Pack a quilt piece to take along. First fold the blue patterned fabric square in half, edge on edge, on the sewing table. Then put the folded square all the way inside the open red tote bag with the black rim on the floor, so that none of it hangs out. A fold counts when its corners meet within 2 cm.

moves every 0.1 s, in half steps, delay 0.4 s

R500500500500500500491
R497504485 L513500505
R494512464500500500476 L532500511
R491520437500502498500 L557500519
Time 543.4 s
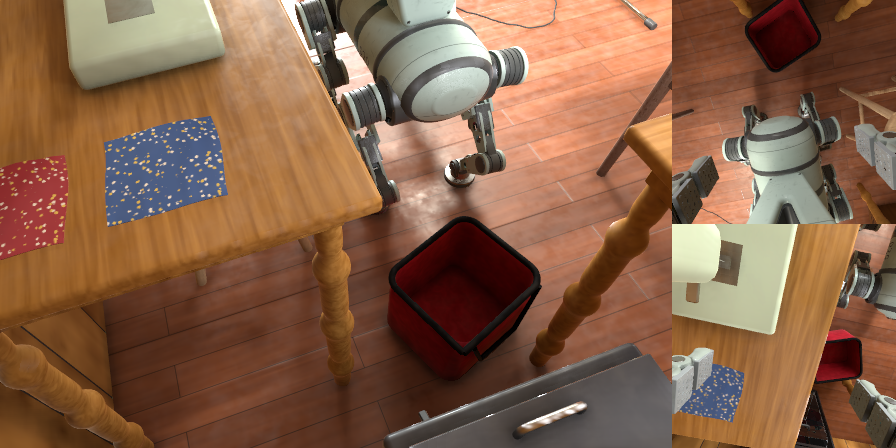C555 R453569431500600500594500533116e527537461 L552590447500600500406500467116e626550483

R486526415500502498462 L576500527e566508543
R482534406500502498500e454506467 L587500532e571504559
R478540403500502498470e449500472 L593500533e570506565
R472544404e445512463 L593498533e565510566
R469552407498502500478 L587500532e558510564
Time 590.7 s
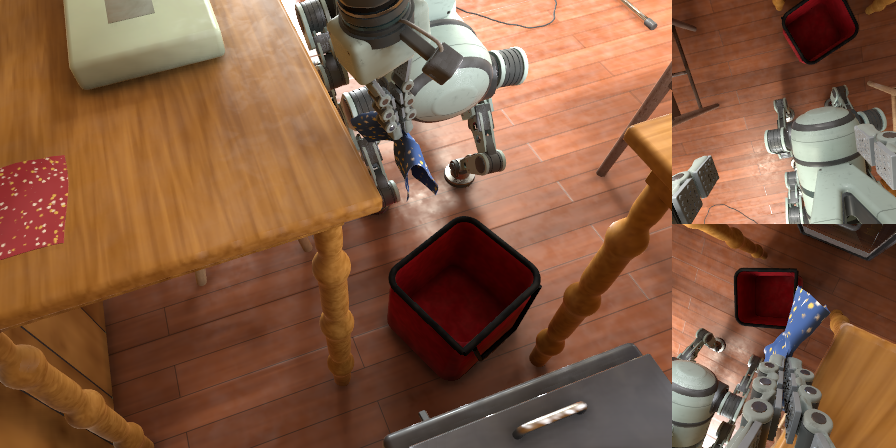C555 R513617367518597514414522454002e526562440 L591590460500600500406500467116e656555509

R544594497505526503500
R541596499505526503500
R541596501505526505500
R538598504505526505500
R538598506505526505500
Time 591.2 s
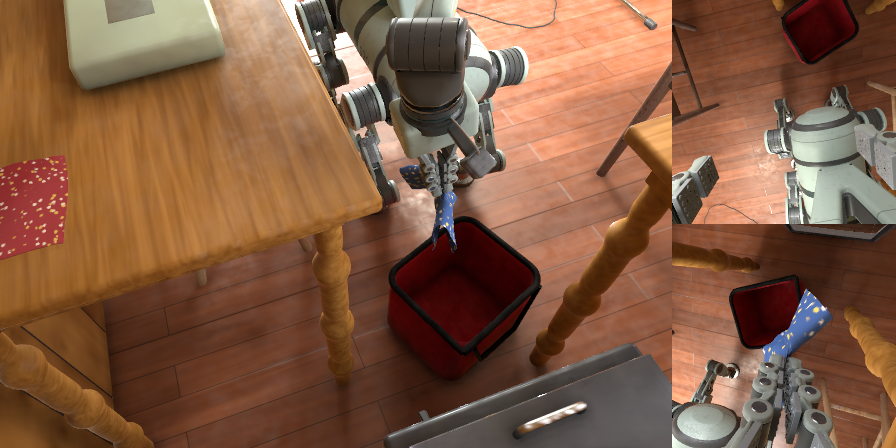C555 R528642364517597515405520477002e533576439 L591590460500600500406500467116e656555509

R535598510505528505500
R534596514505528503500
R531596519505530503500
R528598523505530505500
R525598526505530505500
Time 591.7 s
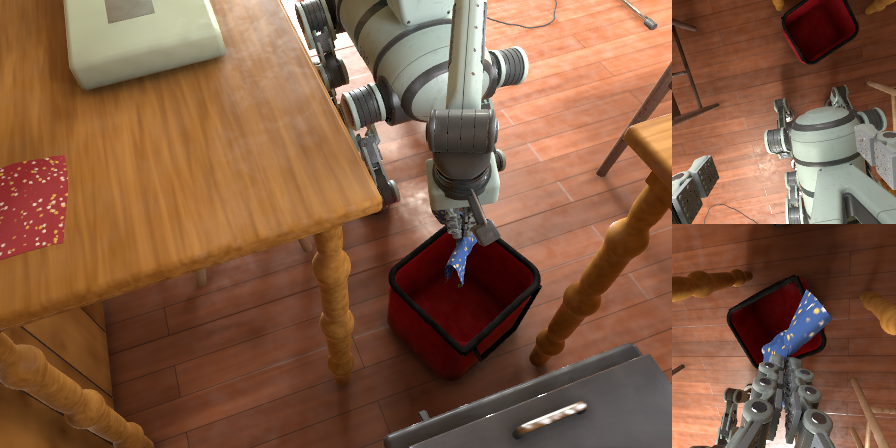C555 R539670365517597516401516502002e536591438 L591590460500600500406500467116e656555509

R525598528507530506500
R525598528507530506500
R522598529507530506500
R522596529505530505500
R525594528505530503500
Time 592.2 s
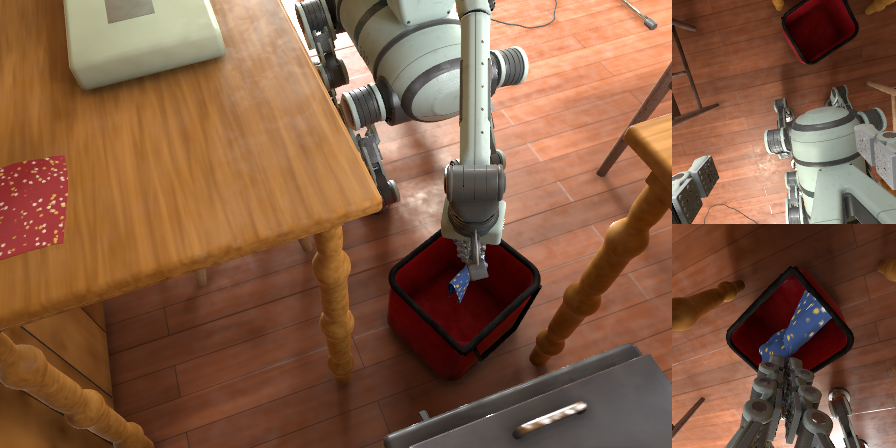C555 R547697370517597517406511531002e538606439 L591590460500600500406500467116e656555509

R523586526505528503500
R517566518503520503500
R512544513502514502500
R505522505
hold
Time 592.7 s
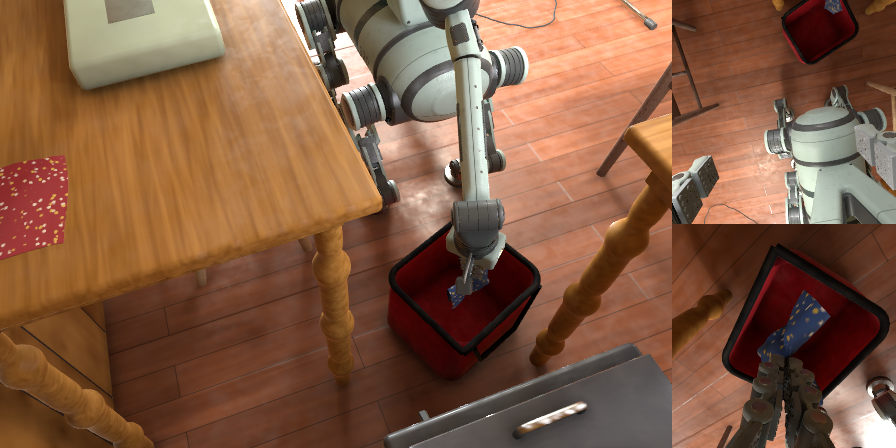C555 R554724379517597519418503557002e535623441 L591590460500600500406500467116e656555509

hold
hold
hold
hold
hold
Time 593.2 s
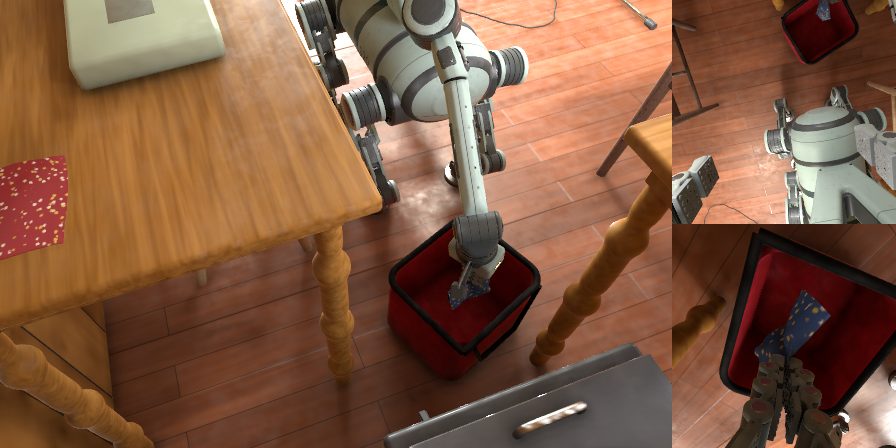C555 R556735382517597519425500566002e531631441 L591590460500600500406500467116e656555509

hold
R509518506496504501500
R517536514487508503500
R524554522480510506500
R529562525478512507500e548508541
R530568529478512507500e532508530
R530566529480510508500e516508520
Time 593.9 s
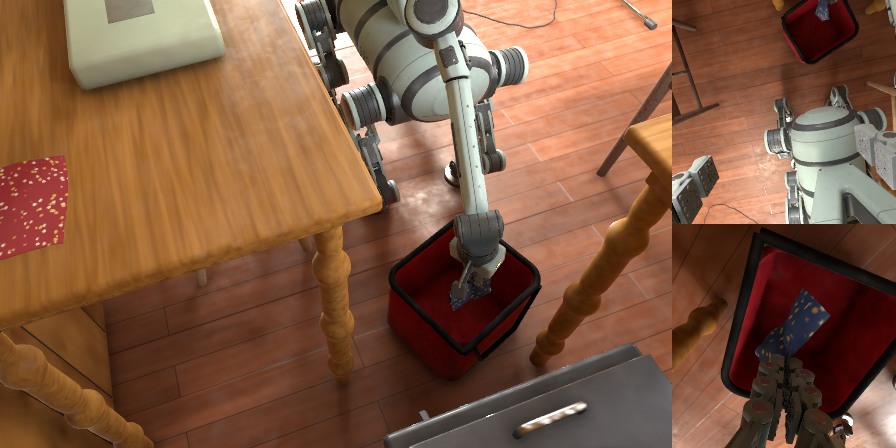C555 R558737383517597516426502568002e532632442 L591590460500600500406500467116e656555509

R531562527482508506500e503520515
R531560525485508505500e498534520
R526548520487506503500e496536520
R519534515491504502500e494530519
R509516506496502501500e495518511
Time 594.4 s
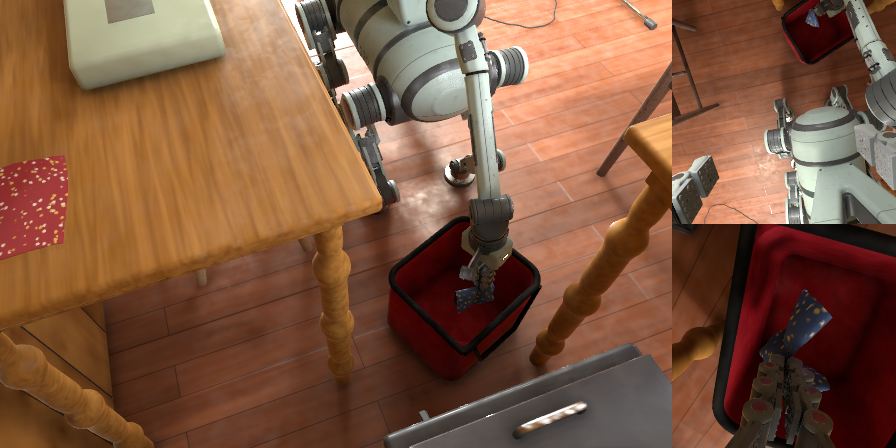C555 R566754390511599496433511573002e542634451 L591590460500600500406500467116e656555509

R502506502e499504504
Re500498500
R500500500
hold
hold
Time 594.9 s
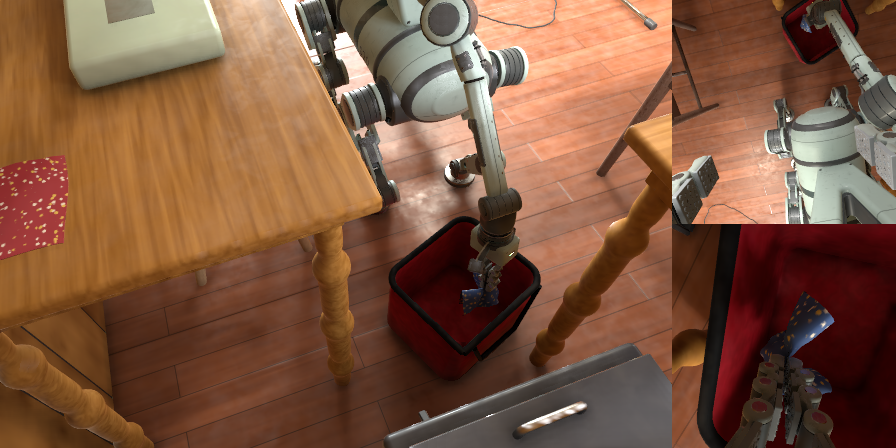C555 R571764394508599487436515575002e541642455 L591590460500600500406500467116e656555509

hold
hold
hold
R500506500 L500506500
R500518500e502516500 L500518500e500514502
R500532500e506528499 L500532500e500530502
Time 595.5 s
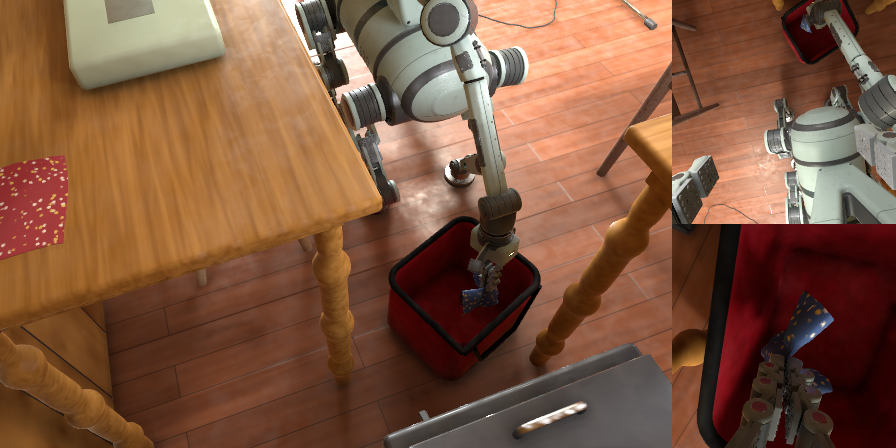C555 R571764394508599487436515575002e541642455 L591590460500600500406500467116e656555509

R502544500e500542500 L500542498e500544500
R502550498e489556502 L500550500e502546498
R500554500e485560501 L500554500e504548499
R498548500e496548501 L500548500e502544500
R500544500e502542500 L500542500e500542500
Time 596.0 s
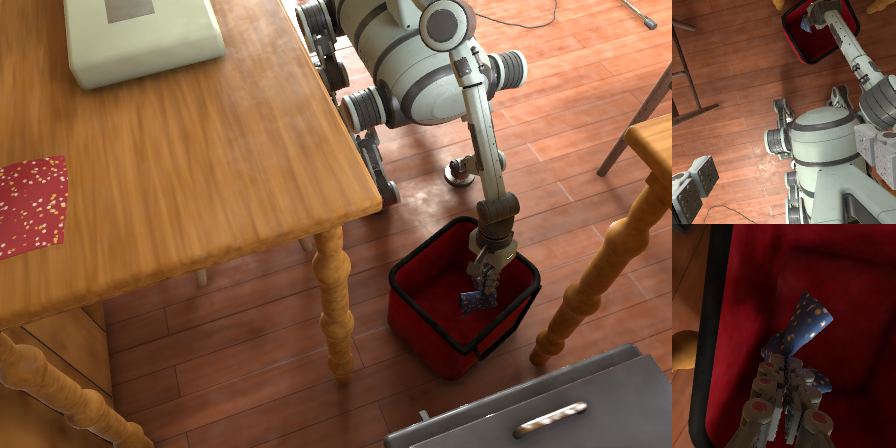C555 R571768394508599487436515575002e541646455 L591594460500600500406500467116e656559509

R502542498e502542500 L500542500e500544500
R500542498e502540500 L500542500e500544500
R498544500e502540500 L500544500e500544500
R500544500e500544500 L500544500e500544500
R500540500e504538501 L500540500e500542500
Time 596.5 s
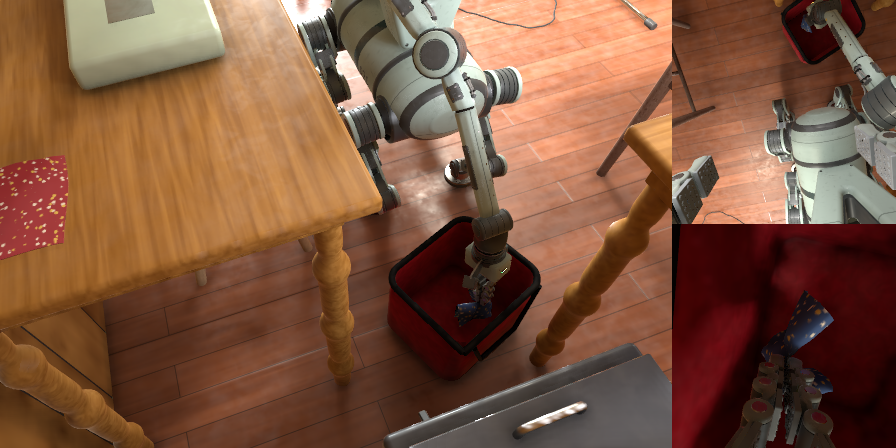C555 R571782394508599487435515575002e539661455 L591608460500600500406500467116e657572509

R500530500e516520500 L500530500e498536500
R502514500e515508499 L500514500e498520500
R502504500e504502501
Re496500501
hold
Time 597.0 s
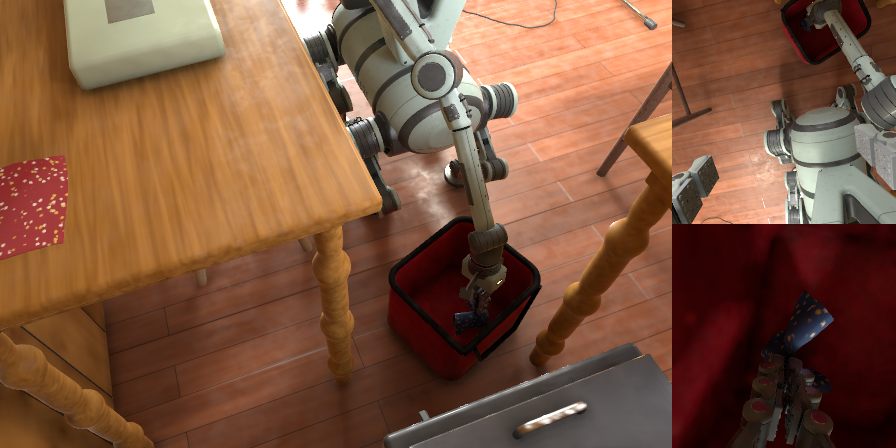C555 R571794394508599487436515575002e540672455 L591620460500600500406500467116e657584509

hold
L500502500
hold
hold
hold
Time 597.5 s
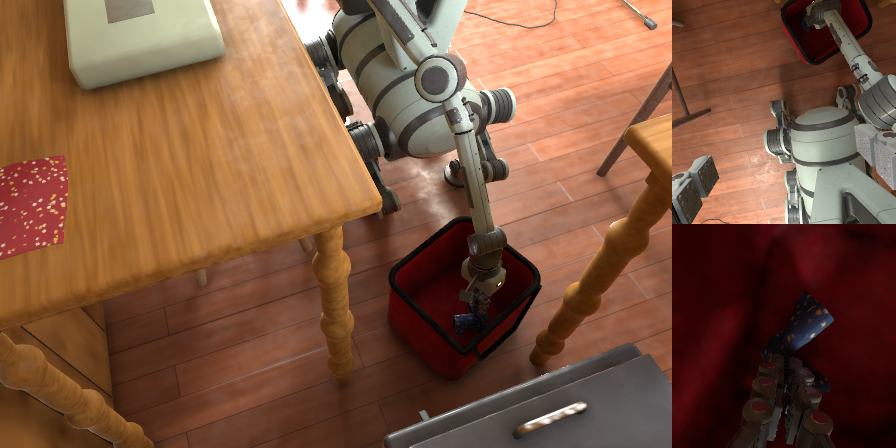C555 R571795394508599487436515575002e541673455 L591621460500600500406500467116e656586509

hold
hold
hold
hold
hold
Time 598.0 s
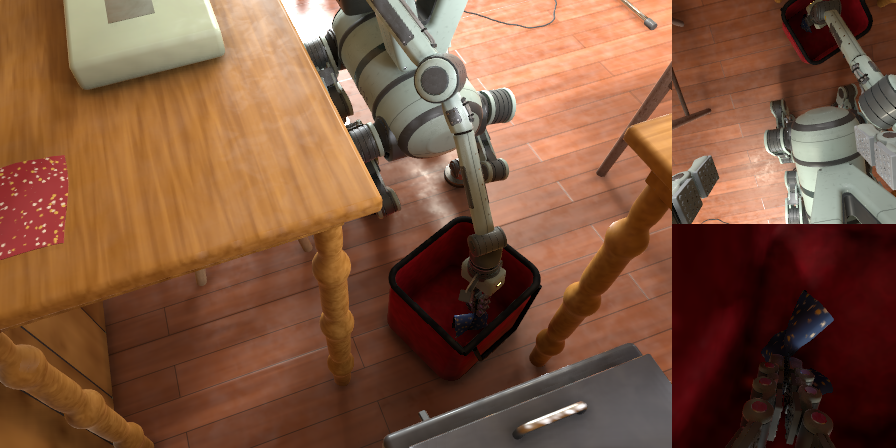C555 R571796394508599487436515575002e541674455 L591622460500600500406500467116e656586509

hold
hold
hold
hold
R492518508
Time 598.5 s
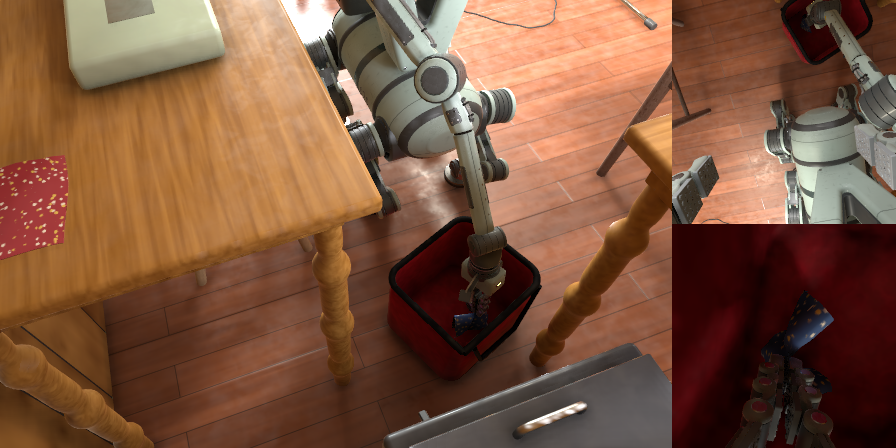C555 R571796394508599487436515575002e541674455 L591622460500600500406500467116e656586509

R486536517
R481542522
R476538523
R476536527
R475532529
R477528530
R480526526
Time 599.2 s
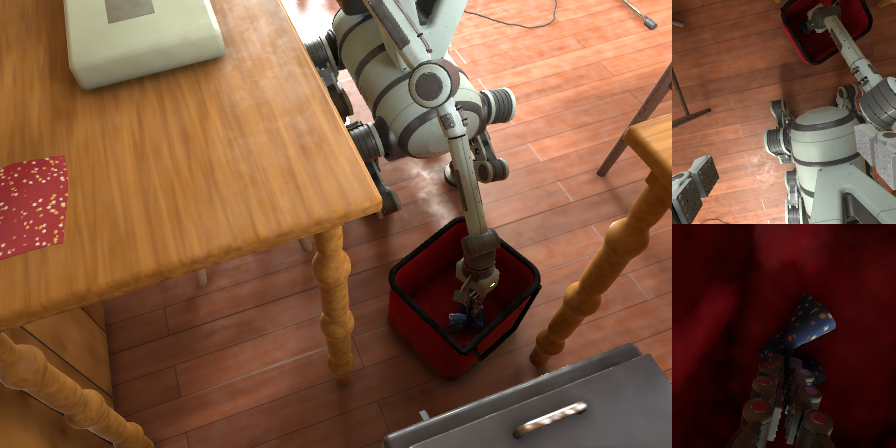C555 R568802397508599487436515575002e538678456 L591622460500600500406500467116e656587509

R481524522
R482522518
R490512510
hold
hold
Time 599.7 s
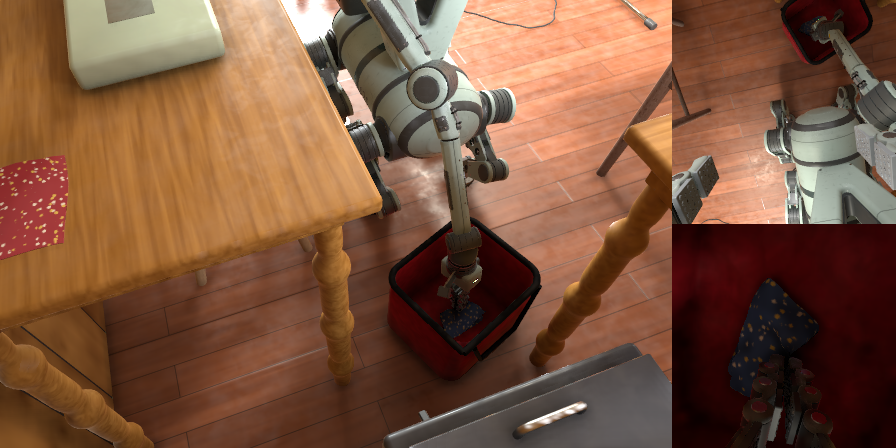C555 R562810404509599487436515575002e538681458 L591622460500600500406500467116e656586509

hold
R500500500500500500516
hold
hold
hold
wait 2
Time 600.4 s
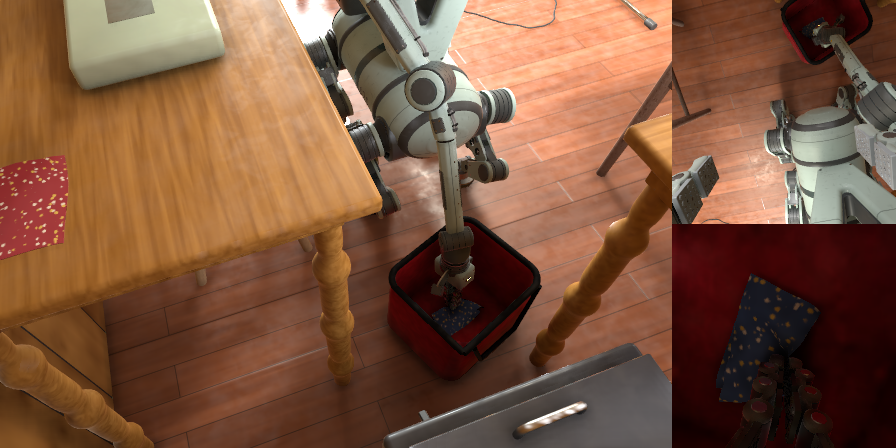C555 R559813407508599487436515575002e538682459 L591622460500600500406500467116e656586509

hold
hold
R500498500500500500516
R495492503
R494486507500500500517
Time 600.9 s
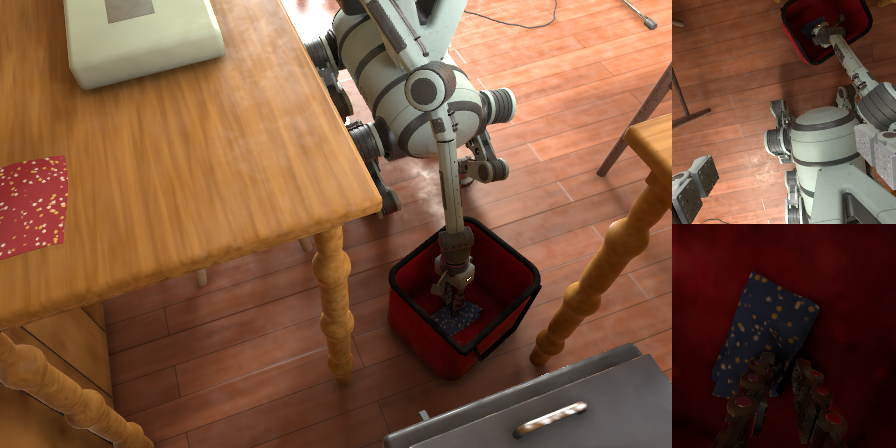C555 R559813407508599487436515575018e538682459 L591622460500600500406500467116e656586509

R497480503
R500478500
R502486498
R502496500
R500500500
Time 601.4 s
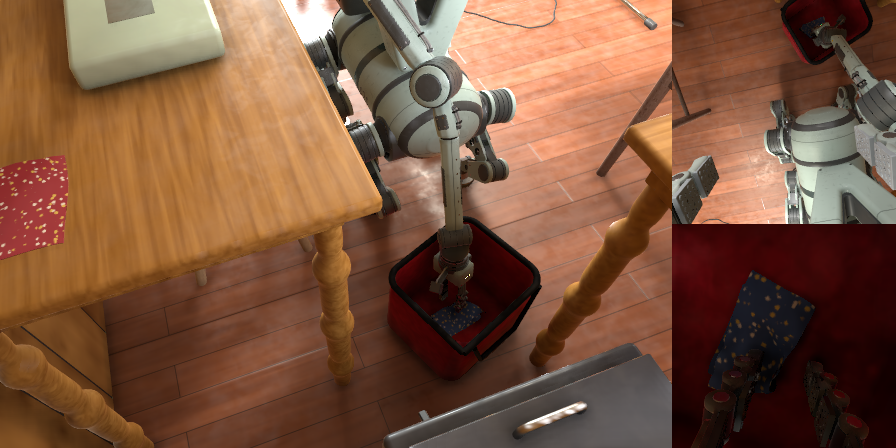C555 R559811408509599487436515575040e540678458 L591622460500600500406500467116e656586509

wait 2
R500494500e497492493 L500494500
R500486500e497482493 L500486500e500486500
R500476498e498476498 L500476500e500476500
R500468500e500468502 L500468500e500468500
R500460502e502458498 L500460500e500460500
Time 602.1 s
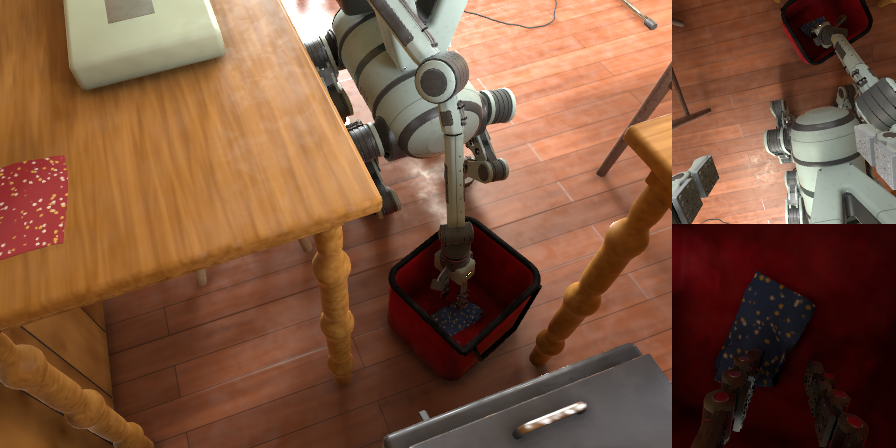C555 R559809408508599487436515575040e542674457 L591622460500600500406500467116e656586509

R500452502e505446495 L500452500e498458500
R500452500e505450497 L500454500e498460500
R500458498e502458500 L500460500e500460500
R500462502e500462500 L500462500e500460500
R498462502e500460500 L500460500e500460500
